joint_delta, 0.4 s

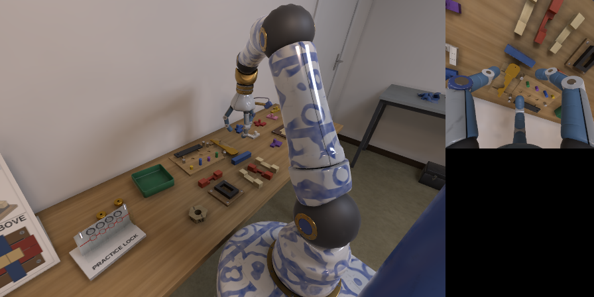R joints 9 30 -24 88 13 65 -131, 503 -217 135, -1 1 -100, -9 100 1, 65, tips 0 -46 146, 33 19 145, -33 19 145. Torso joints 516. Base. Camera -22 335 529, 63 -56 -54, -64 -77 5

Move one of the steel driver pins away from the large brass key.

R499498500503500498500515t500498500i509505502m491505501 B500500500
